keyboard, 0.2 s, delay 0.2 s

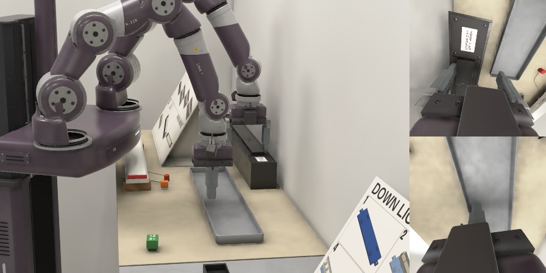R 21 545 1537, -1 100 0, 99 1 14, 0. L 121 493 1758, -1 100 0, -99 -1 -13, 94. Base. Camera 1430, 0 25 97, 100 -1 0

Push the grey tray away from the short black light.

R> a6 f1 s1 L> a8 s1
